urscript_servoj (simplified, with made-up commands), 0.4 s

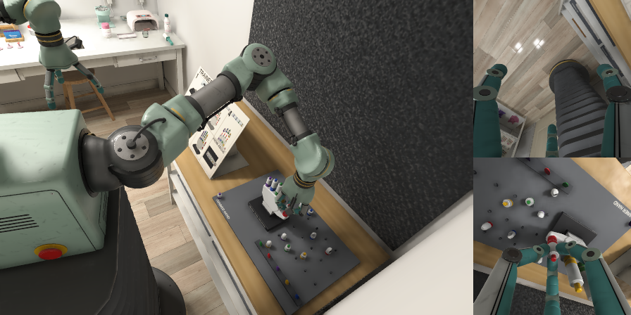R joints 110 49 102 113 69 75 -19, 49 -629 143, 7 -2 -100, 96 29 6, 10, tips 0 -12 145, 13 8 145, -11 7 145. L joints 110 10 -96 88 -104 107 -48, 482 -13 337, 0 0 -100, 0 -100 0, 142, tips 0 82 147, 71 -41 147, -71 -41 147. Torso joints 405. Base. Camera -326 -276 820, 65 -26 -71, -26 -96 11
right: servoj([1.9271, 0.8591, 1.7740, 1.9705, 1.2127, 1.3064, -0.3319])
right: rq_move(236)
right: set_thumb([0.000, -0.012, 0.145])
right: set_index([0.013, 0.008, 0.145])
right: set_middle([-0.011, 0.007, 0.145])
left: servoj([1.9266, 0.1792, -1.6833, 1.5323, -1.8150, 1.8670, -0.8362])
left: rq_move(0)
left: set_thumb([0.000, 0.082, 0.147])
left: set_index([0.071, -0.041, 0.147])
left: set_middle([-0.071, -0.041, 0.147])
set_torso([0.405])
set_base([0.000, 0.000, 0.0000])

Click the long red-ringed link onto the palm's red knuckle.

right: servoj([1.9191, 0.8671, 1.7943, 1.9632, 1.2286, 1.2995, -0.3325])
right: rq_move(196)
right: set_thumb([0.000, 0.016, 0.125])
right: set_index([-0.024, -0.013, 0.110])
right: set_middle([0.026, -0.015, 0.110])
set_base([0.000, 0.000, 0.0002])
